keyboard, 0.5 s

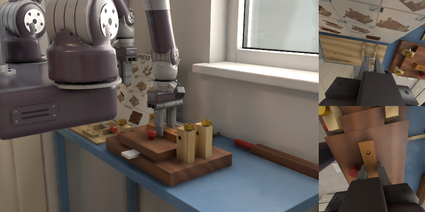R 14 323 1012, 0 100 0, 81 0 59, 31. L -126 220 1295, -1 100 0, 58 0 -81, 18. Base. Camera 409, 0 24 97, 100 1 0

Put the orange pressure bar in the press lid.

R> z15
